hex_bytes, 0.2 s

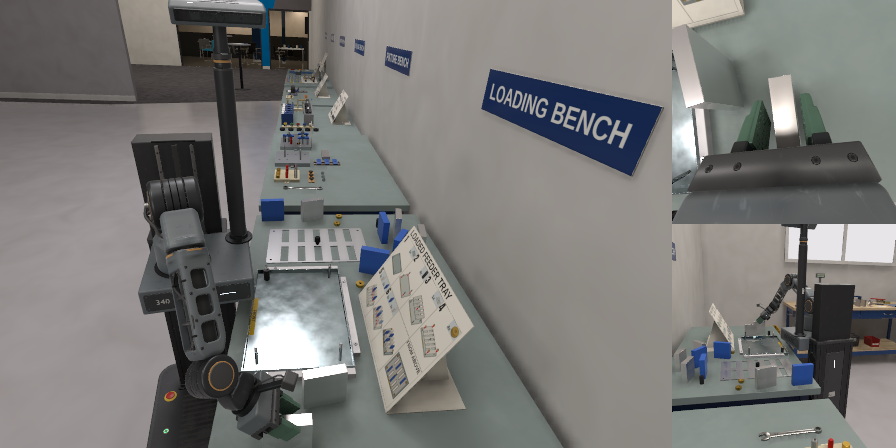R -61 679 447, 70 71 6, 10 -1 -100, 38. Base. Camera 779, 2 47 88, 100 -4 0

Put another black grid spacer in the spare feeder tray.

8DA7F96DE81F7FE7E2874800800800
